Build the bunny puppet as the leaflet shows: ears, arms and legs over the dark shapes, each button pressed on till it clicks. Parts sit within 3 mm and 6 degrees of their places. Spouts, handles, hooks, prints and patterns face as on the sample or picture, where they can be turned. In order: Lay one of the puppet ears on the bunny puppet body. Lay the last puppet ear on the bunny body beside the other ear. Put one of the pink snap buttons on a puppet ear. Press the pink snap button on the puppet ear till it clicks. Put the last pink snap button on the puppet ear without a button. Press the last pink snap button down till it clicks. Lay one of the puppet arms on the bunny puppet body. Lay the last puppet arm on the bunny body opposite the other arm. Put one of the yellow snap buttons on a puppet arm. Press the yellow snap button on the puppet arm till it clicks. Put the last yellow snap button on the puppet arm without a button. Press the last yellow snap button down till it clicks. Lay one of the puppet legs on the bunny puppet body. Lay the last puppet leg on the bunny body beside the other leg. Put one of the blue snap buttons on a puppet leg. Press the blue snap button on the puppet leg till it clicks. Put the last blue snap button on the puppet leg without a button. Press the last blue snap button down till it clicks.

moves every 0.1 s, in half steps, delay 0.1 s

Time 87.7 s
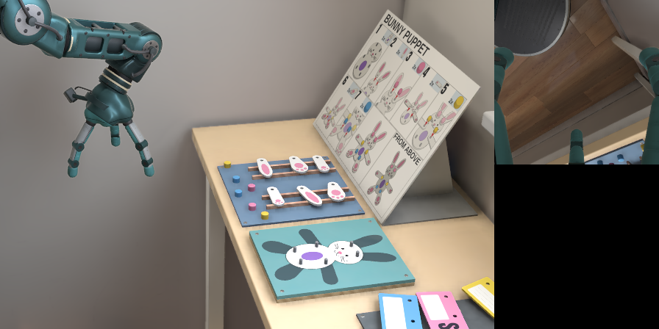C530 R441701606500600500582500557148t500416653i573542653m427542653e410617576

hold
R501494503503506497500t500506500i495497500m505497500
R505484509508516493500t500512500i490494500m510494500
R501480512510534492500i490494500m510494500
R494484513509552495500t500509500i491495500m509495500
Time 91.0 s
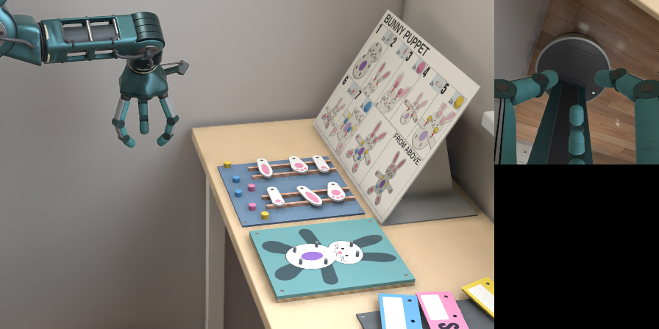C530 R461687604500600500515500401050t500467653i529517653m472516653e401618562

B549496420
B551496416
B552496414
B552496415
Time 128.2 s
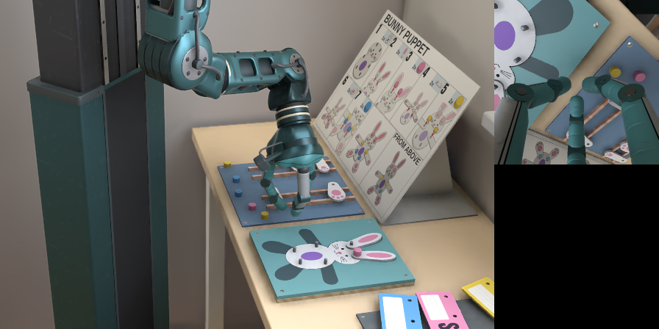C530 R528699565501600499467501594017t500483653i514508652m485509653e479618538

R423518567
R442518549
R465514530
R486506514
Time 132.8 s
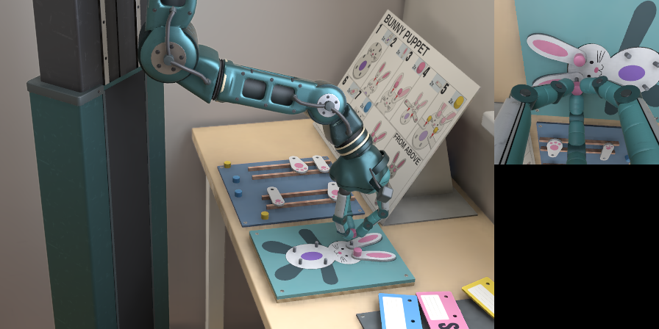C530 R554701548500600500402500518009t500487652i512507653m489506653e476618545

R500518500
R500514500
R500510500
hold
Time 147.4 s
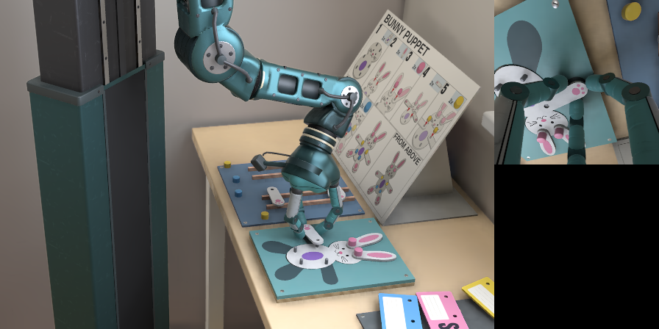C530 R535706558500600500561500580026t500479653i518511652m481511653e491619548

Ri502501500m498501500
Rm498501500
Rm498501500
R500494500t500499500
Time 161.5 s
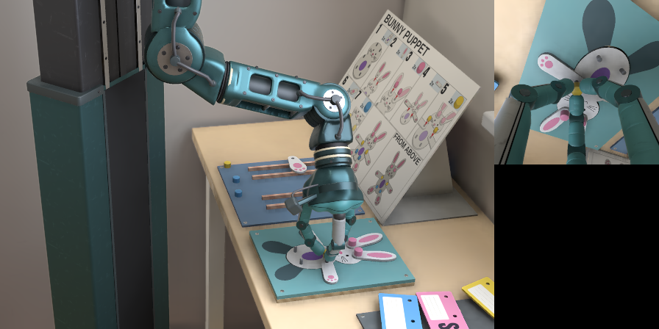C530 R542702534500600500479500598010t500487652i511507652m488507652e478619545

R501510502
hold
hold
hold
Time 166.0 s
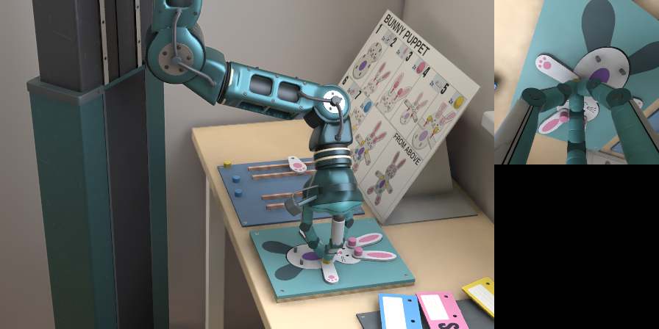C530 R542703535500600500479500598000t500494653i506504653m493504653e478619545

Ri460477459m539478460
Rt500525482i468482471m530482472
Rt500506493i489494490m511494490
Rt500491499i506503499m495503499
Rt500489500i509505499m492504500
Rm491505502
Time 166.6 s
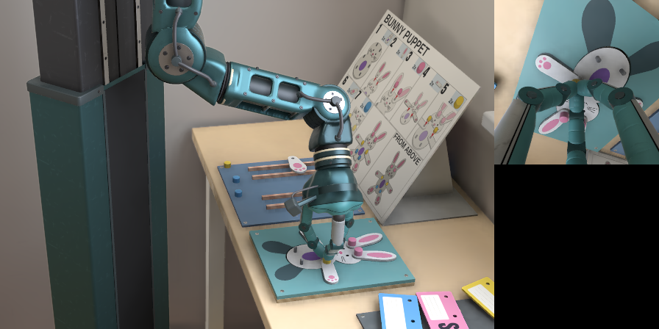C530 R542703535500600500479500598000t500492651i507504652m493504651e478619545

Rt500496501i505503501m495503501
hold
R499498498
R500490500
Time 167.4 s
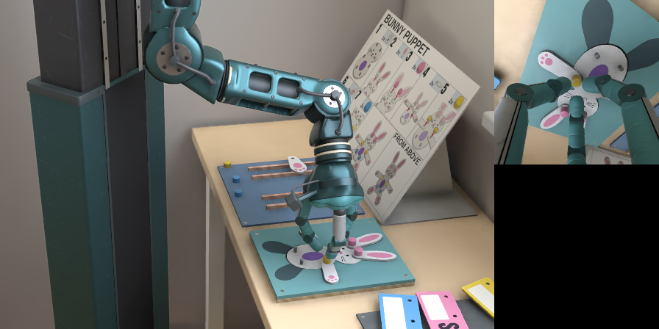C530 R542700536500600500479501598017t500484652i515508652m486508652e477619545

R455498585500488500500
R446500602500486500500
R443502611503486500500
R441502615503486500500
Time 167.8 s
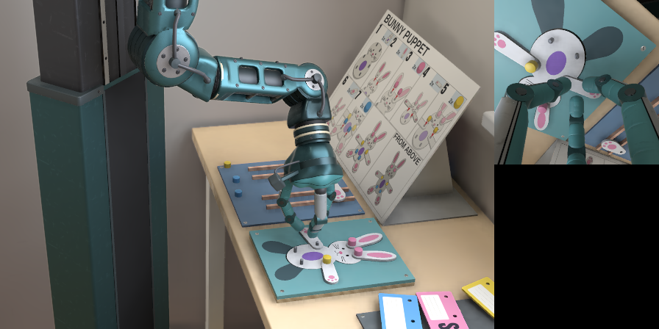C530 R534699551501600499472502596017t500484652i515508652m486508652e475618539

R441502615501484502500
R442502616501484502500
R442502616503486503500
R441500617503486503500
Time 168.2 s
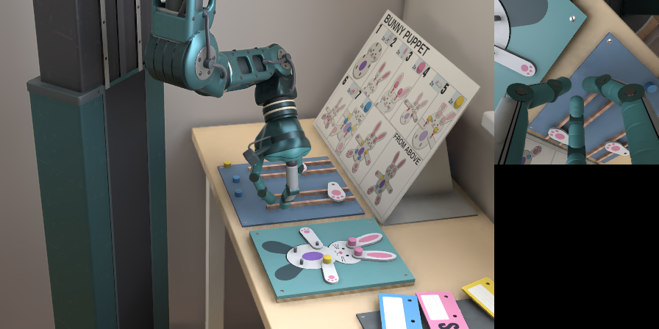C530 R522700574502600499462502592017t500484652i515508652m486508652e483619538

R439500616501486502500
R439500616501486502500
R441502615501486502500
R444510609500486503500
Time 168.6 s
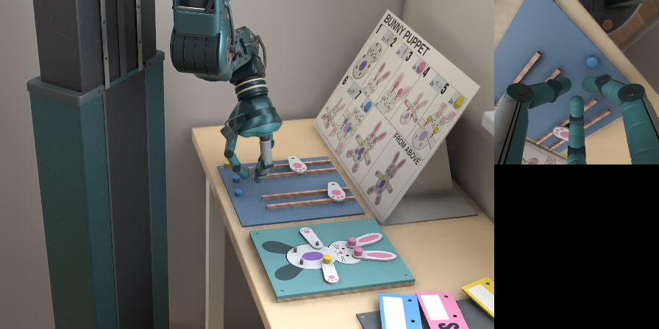C530 R509700598502600499452502588017t500484652i515508652m486508652e489619553

R450518600500486503500
R462518577501490502500
R475514551501494502500
R488508523
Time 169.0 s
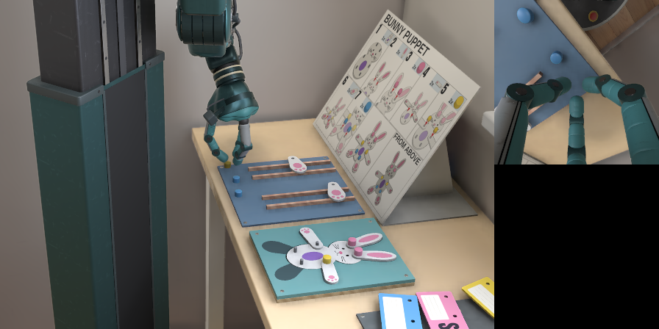C530 R499703618501600499445502583017t500484652i515508652m486508652e488614575

R495502507501498502500
hold
hold
R501510502
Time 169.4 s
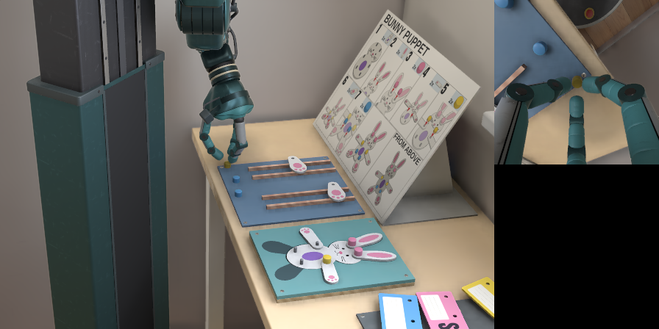C530 R497704621501600499443501582017t500484652i515508652m486508652e487613579

R501518502
R501522502
R500518500
R500514497
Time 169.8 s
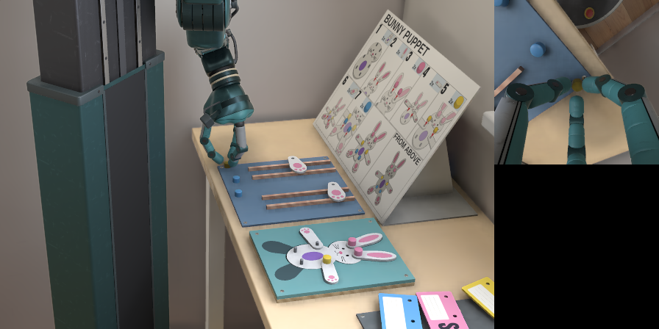C530 R498707621501600500443501582017t500484652i515508652m486508652e487612581

R500508500
hold
hold
hold
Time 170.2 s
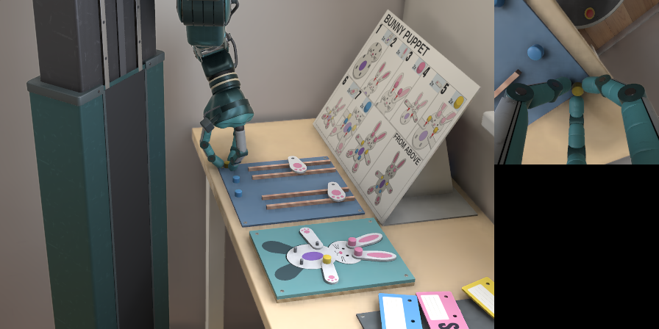C530 R498708621501600499443501582016t500484652i514508652m486508652e487611583

Rt500505500i496498500m504498500
hold
hold
Rt500501500i499500500m501500500
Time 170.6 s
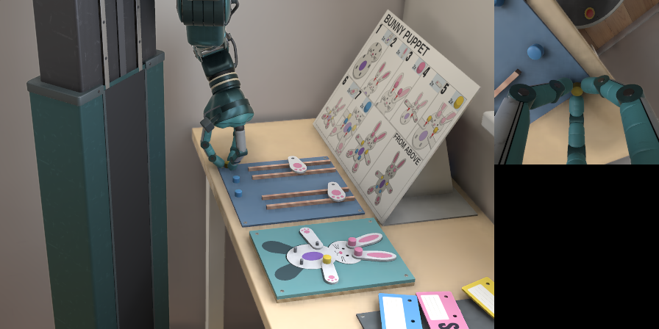C530 R498708621501600499443501582012t500486652i513507652m487507652e487611583

Rt500504498i496497497m505497497
Ri495497497
R499496498t500505498i494497497m506497497
R500480500
R505468491
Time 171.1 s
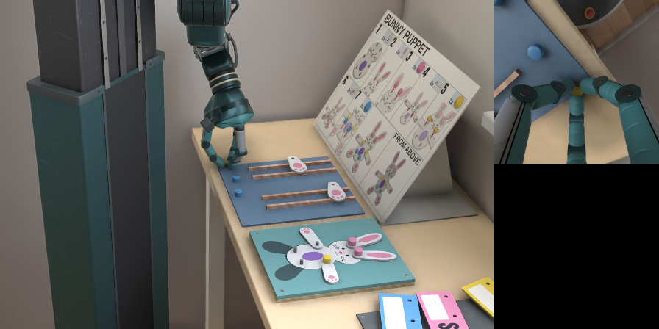C530 R498708621501600500443501582010t500487652i512507652m488507652e487611583

R514462476500498500500
R527468450500494500500
R541476426500492500500
R553488403500490500500
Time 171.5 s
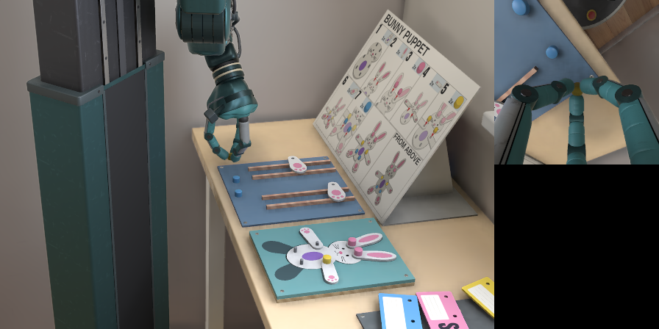C530 R500701616501600500442501581010t500488652i512507652m488507652e488615571

R560496393500490500500
R563500387500490500500
R563500387500488500500
R563500387500488497500
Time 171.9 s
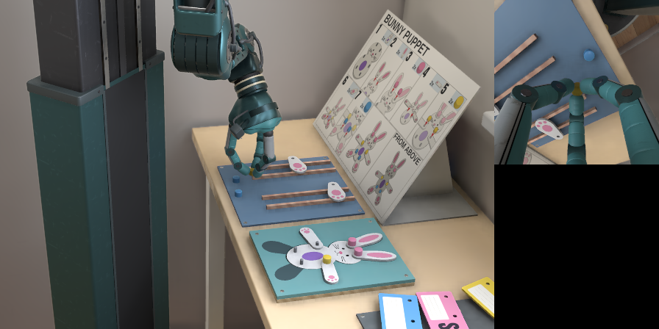C530 R512700595500600500436500577010t500488652i512507652m488507652e488619549

R563500387500488497500
R563500387499488498500
R563500387499488498500
R561502391500490497500
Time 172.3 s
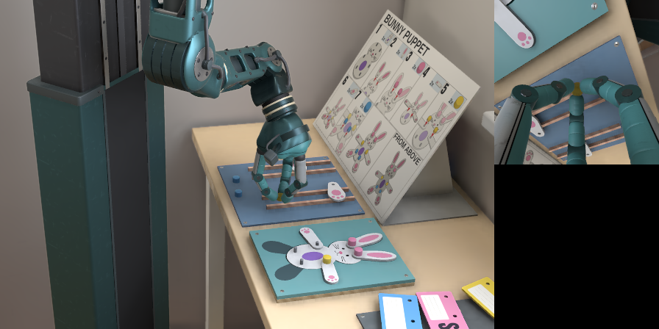C530 R525699572499600500430499571010t500488652i512507652m488507652e479618534

R559504398500490497500
R549506414497492497500
R537504437497494497500
R524502463499496498500
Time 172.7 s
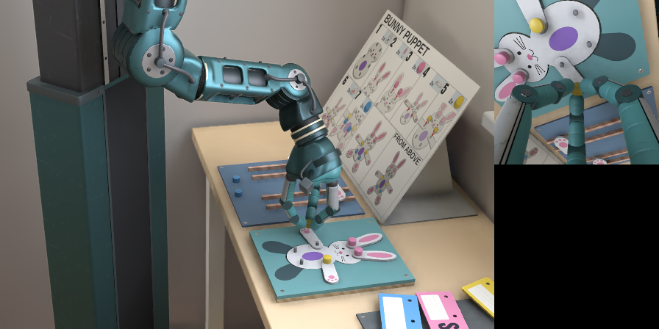C530 R536700552500600500425499567010t500488652i512507652m488507652e468617537

R513502484
hold
R500500500499500498500
hold
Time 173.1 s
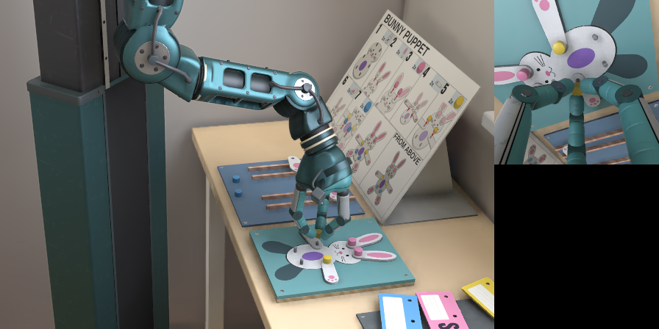C530 R539700547500600500424500565010t500488652i512507652m488507652e468617540

hold
R500508500
R500516503
R501520502
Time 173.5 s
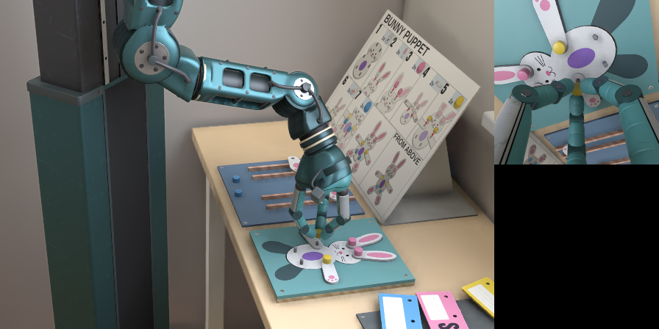C530 R539701547501600499424501565010t500488652i512507652m488507652e468617540

R500518500
R500514500
R500510500
hold
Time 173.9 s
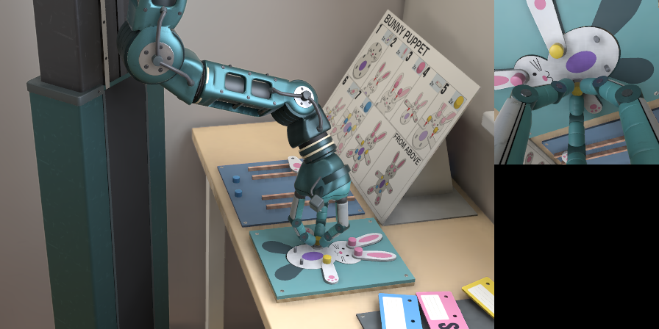C530 R539704547500600500424501565010t500488652i512507652m488507652e469617540

hold
Rt500503498i496498498m504498498
Rt500501500i499499500m501499500
Rt500499500i501500500m499500500
Rt500499500i501501500m499501500
Rt500498500i502501500m498501500
Rt500497500i502501500m498501500
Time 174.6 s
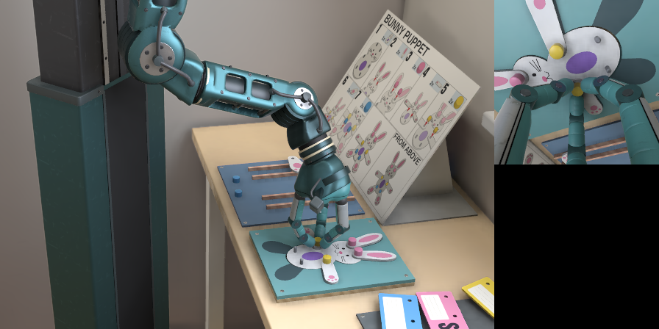C530 R539705547501600500424501565012t500487652i513508652m487507652e470617540

Rt500497500i502501500m497502500
Rt500497500m498501500
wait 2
R500498500
R500492500
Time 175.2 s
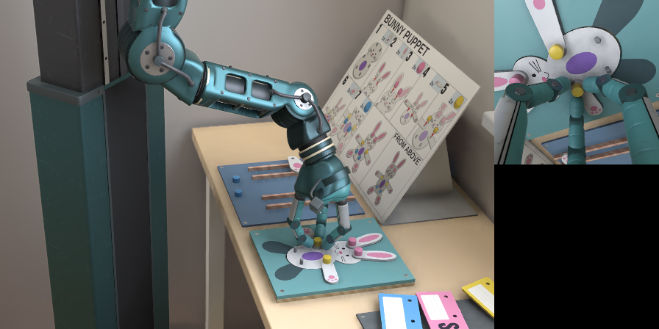C530 R539705547501600500424501565019t500483653i515509652m485509652e470617540

R500484500
R498482501
R498486501
R498492501
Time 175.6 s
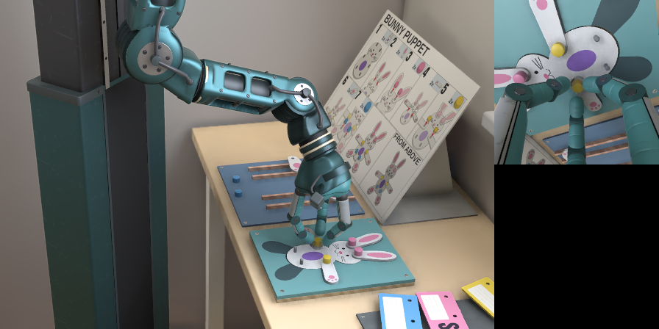C530 R539703547501600499424501565019t500482653i515509652m485509652e469617540

hold
hold
hold
Rt500505500i496498500m504498500
hold
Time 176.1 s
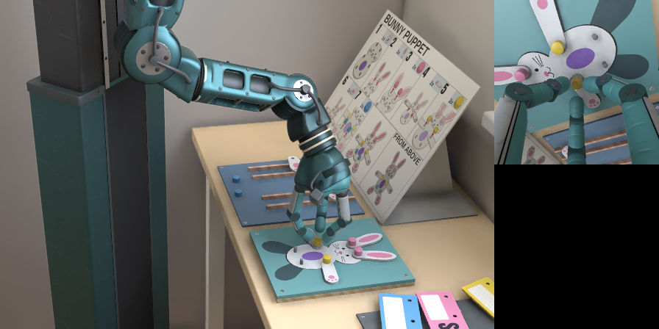C530 R539701547501600499424501565019t500482653i515509652m485509652e468617540

Rt500505500
Rt500505500i496498500m504498500
Rt500505500i496498500m504498500
Rt500505500i496498500m504498500
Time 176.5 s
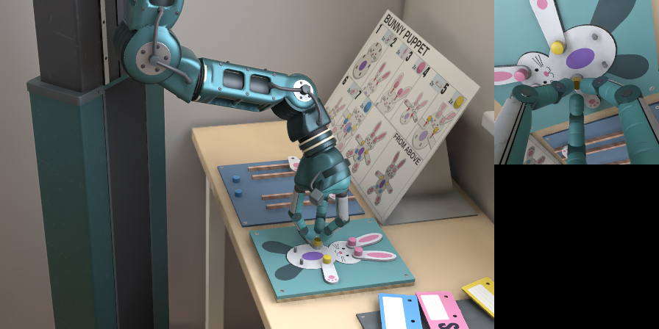C530 R539701547501600499424501565009t500488653i511507652m488507652e468617540

Rt500505500i496498500m504498500
Rt500504500i496498500m504498500
R500502500i495497500m505497500
R500506500t500504498i496498498m504498498
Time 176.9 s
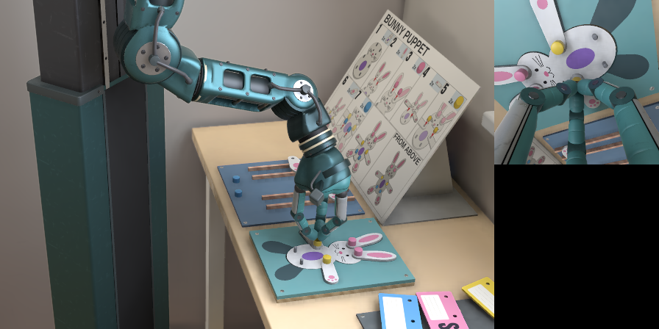C530 R539701547501600500424501565001t500493653i508505653m492505653e468617540

R500512500t500506497i494496497m506496497
R500516500
R500518500t500519490i479488486m520488486
R502522499t500530480i466481470m533481470
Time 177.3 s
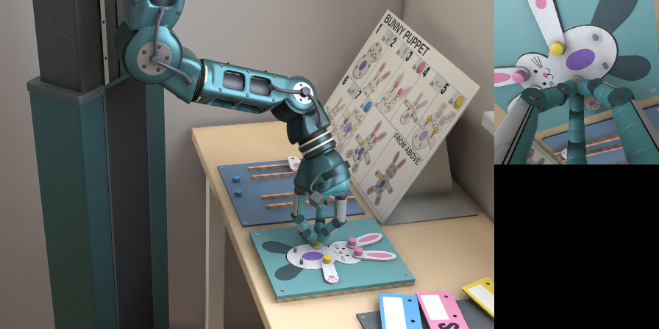C530 R539703547501600499424501565000t500493653i507504653m493504653e469617540

R502524499t500535473i460477459m539477459
R502524499501500502500
R502518499
R502506499
